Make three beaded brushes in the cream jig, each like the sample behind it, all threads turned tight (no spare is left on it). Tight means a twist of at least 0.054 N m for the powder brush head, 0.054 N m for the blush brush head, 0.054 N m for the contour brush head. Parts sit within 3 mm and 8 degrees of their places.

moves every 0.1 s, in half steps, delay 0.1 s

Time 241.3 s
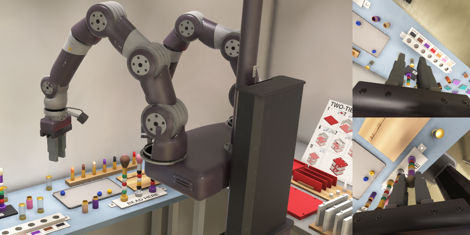C519 R485691683499600500600501492019e512569673 L412668623501600500460500409026e453556605

R502498500500612500500
R502498500500612500500
R502498498498612500500
R504498498498612500500
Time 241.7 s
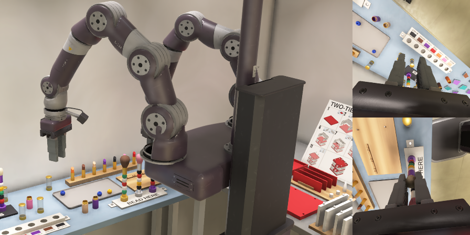C519 R485691683499600500562501421019e512569673 L412668623501600500460500409026e453556605

R504498500498614500500
R502500500498614500500
R502500498498612500500
R502498498498612500500
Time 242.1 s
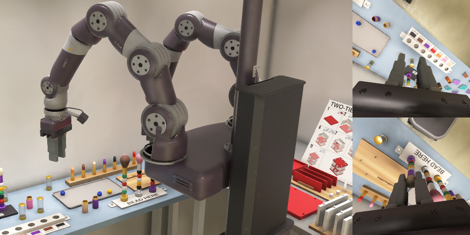C519 R485691683499600500483500401019e512569673 L412668623501600500460500409026e453556605

R502498498498612500500
R502498500498612500500
R502498500500612500500
R502498498500612500500
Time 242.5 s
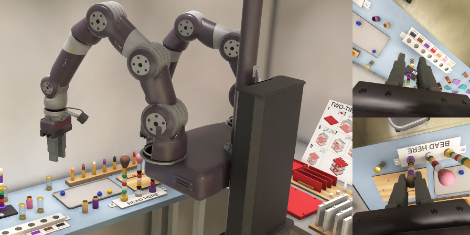C519 R485691683500600500416500446019e512569673 L412668623501600500460500409026e453556605

R502498498500612500500
R502498500498612502500
R502498500498612502500
R502498500500612500500
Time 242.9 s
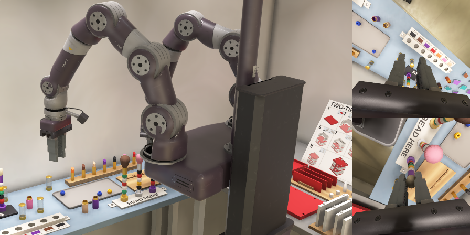C519 R485691683499600500403500525019e512569673 L412668623501600500460500409026e453556605

R502500500500612500500
R502500498500612500500
R504498498500612500500
R504498498498612500500
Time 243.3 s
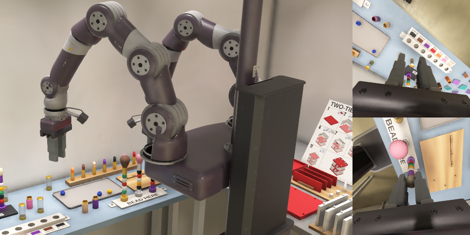C519 R485691683500600500453500588019e511569673 L412668623501600500460500409026e453556605

R502498500498606500500
R502498500500566500500
R502498500500524500500
hold
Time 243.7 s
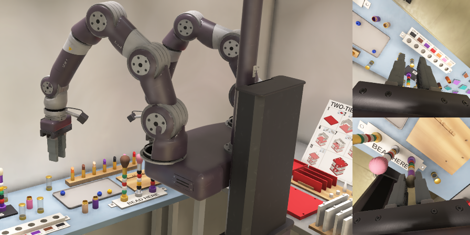C519 R485691683500600500511500599019e511569674 L412668623501600500460500409026e453556605

hold
R502498498500454500510
R502498498500410500509
R502498500500392500500
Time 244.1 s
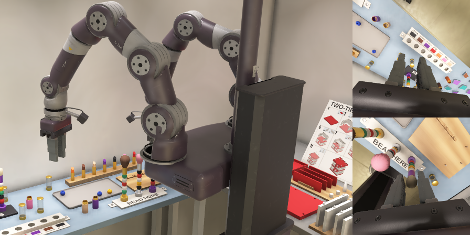C519 R485691683500600500490500599029e511569674 L412668623501600500460500409026e453556605

R502500500500390502500
R504500500500388502500
R504498500500390500500
R502498500502390500500
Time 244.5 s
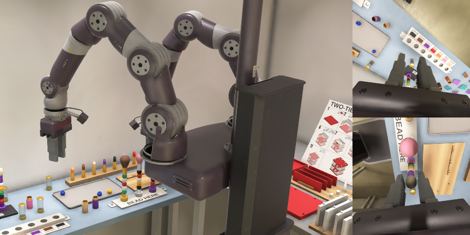C519 R485691683499600500421500561028e512569674 L412668623501600500460500409026e453556605

R502498500502390500500
R502500500500390500500
R502500498500390500500
R502498500500390500500
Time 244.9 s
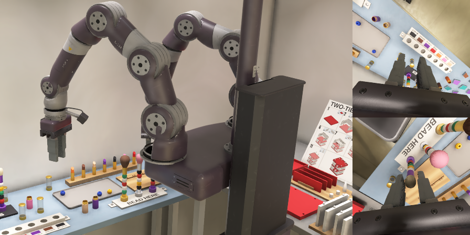C519 R485691683499600500401499485028e512569674 L412668623501600500460500409026e453556605

R504498500500390500500
R504498500500390500500
R502498500500390500500
R502498500502390500500
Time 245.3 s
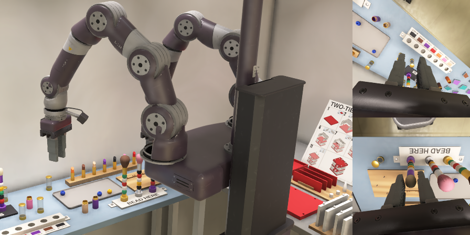C519 R485691683500600500443499418028e512569674 L412668623501600500460500409026e453556605

R502500500502388500500
R502500498500390500500e506504498 Le498500500
R502498498500390500500
R502498500500390502500
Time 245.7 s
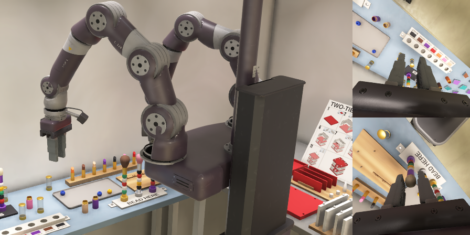C519 R485691683500600500521500402028e512569673 L412668623501600500460500409026e453556605

R502498500500388502500
R502498500502388500500
R502498500502390500500
R502500500500390500500
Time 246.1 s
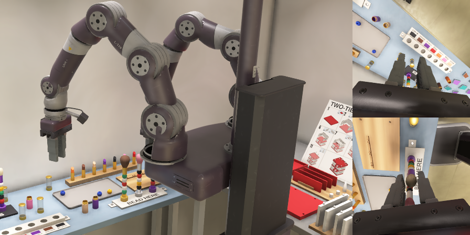C519 R485691683500600500586500449028e513569673 L412668623501600500460500409026e453556605

R502500500500390500500
R502498500500390502500
R502498500500390502500
R504498500502390500500
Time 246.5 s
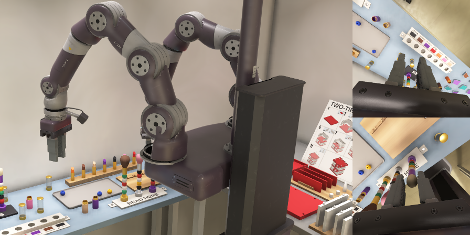C519 R485691683499600499596501527028e513569673 L412668623501600500460500409026e453556605

R502498500502396500500
R502498500500424500500
R502500500500464500486
R502500500500526502500
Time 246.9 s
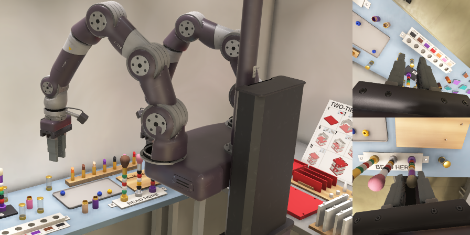C519 R485691683500600500561500579028e513569673 L412668623501600500460500409026e453556605

R502498500500580502500
R502498500500606500492
R502498498498612500500
R502498498498610500500
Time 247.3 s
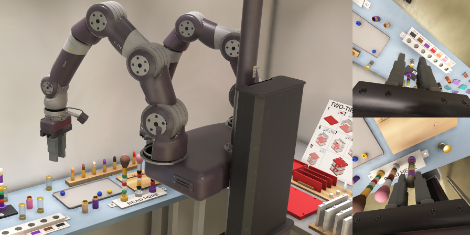C519 R485691683500600500594500534019e513569673 L412668623501600500460500409026e453556605

R502498500500610500500
R502498500500610500500
R502498500500610500500
R504498500498610500500
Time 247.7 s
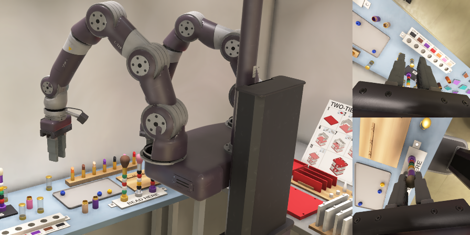C519 R485691683499600500589501455019e512569673 L412668623501600500460500409026e453556605

R504498498498610500500
R502498498498610500500
R502498498498612500500
R502498498498610500500
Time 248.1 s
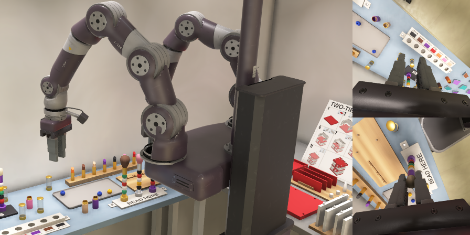C519 R485691683499600500528500404019e512569673 L412668623501600500460500409026e453556605

R504498500498610500500
R502500500498610500500
R502500498498610500500
R502498498498610500500
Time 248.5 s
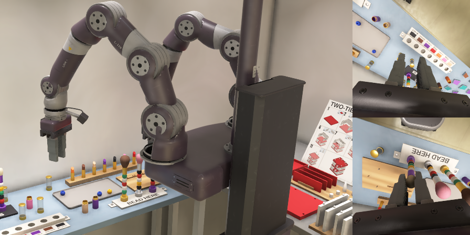C519 R485691683499600500450500414019e512569673 L412668623501600500460500409026e453556605

R502498500500610500500
R502498500500610500500
R502498498500610500500
R502498498498610500500
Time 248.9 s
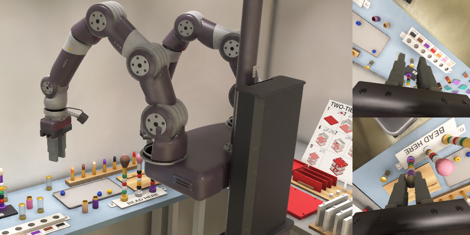C519 R485691683500600500403500477019e512569673 L412668623501600500460500409026e453556605

R502498500498610500500
R502498500500610500500
R502498500500610500500
R504498500500610500500
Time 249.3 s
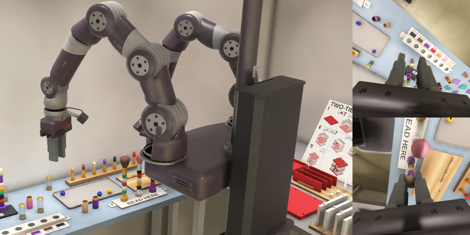C519 R485691683500600500417500555019e512569674 L412668623501600500460500409026e453556605

R504498500500602500500
R502500500500566500500
hold
R502500498500504500500
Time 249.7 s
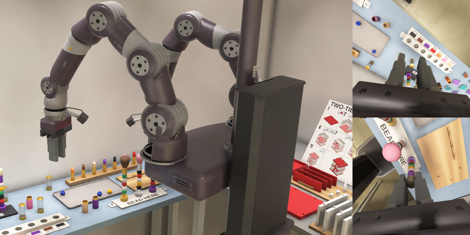C519 R485691683500600500461500592019e512569674 L412668623501600500460500409026e453556605

hold
hold
R502498500500502502510
R502498500500502502509
